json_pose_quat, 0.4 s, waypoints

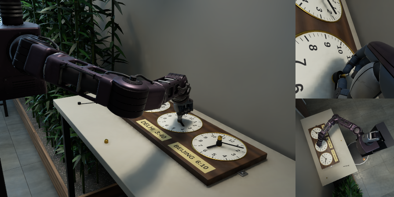R 548 -261 33, 13 -9 -99, 75 66 4, 2, tips 15 29 90, 15 50 91, 5 36 62, -8 34 56, -17 33 50. Base. Camera -82 -966 474, 52 77 -36, 84 -55 3
{"arm": {"position": [0.548, -0.261, 0.033], "rotation": [0.077, 0.410, 0.909, -0.015], "gripper": 0.002, "thumb": [0.015, 0.029, 0.090], "index": [0.015, 0.050, 0.091], "middle": [0.005, 0.036, 0.062], "ring": [-0.008, 0.034, 0.056], "little": [-0.017, 0.033, 0.050]}, "base": [0.000, 0.000, 0.000]}

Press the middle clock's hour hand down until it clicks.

{"arm": {"position": [0.546, -0.262, 0.025], "rotation": [0.077, 0.409, 0.909, -0.016], "gripper": 0.000, "thumb": [0.015, 0.031, 0.089], "index": [0.015, 0.049, 0.090], "ring": [-0.008, 0.034, 0.054], "little": [-0.017, 0.033, 0.049]}}
